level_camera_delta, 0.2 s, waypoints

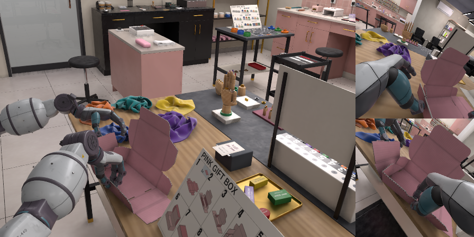R -224 747 976, 0 100 0, 64 0 77, 0, tips 23 51 151, 29 70 153, 5 66 152. L -256 693 1251, 56 54 -63, -75 0 -67, 82, tips 22 -1 151, 30 -104 155, 6 -104 155. Base. Camera 794, 1 44 90, 100 -3 0

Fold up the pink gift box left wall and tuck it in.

R500508499499500501500t503531485i500482492m501491496 L501501500500500500519t502511499i500491500m500490500 B500500500
